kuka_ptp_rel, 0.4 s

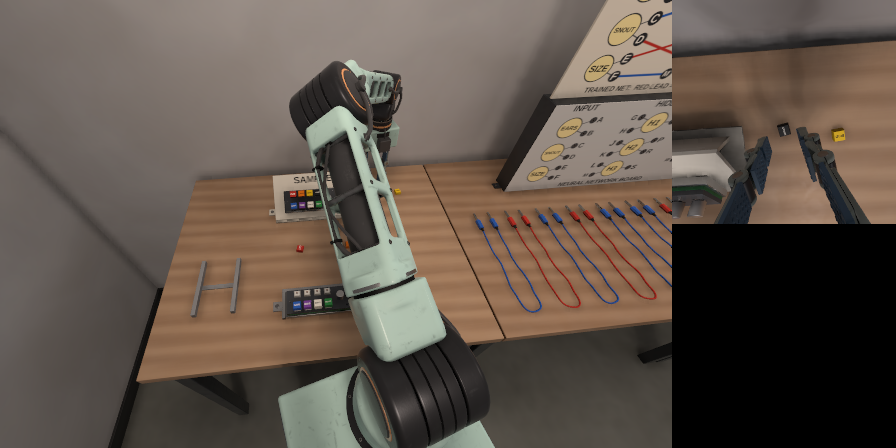R joints -1 62 -46 68 44 68 -42, 608 -233 63, -1 0 -100, -4 -100 0, 38. Torso joints 313. Base. Camera -7 109 665, 60 -22 -77, -34 -94 0

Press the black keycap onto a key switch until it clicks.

PTP_REL {A1 0.44, A2 1.34, A3 0.86, A4 -0.20, A5 0.54, A6 -1.49, A7 -0.24}
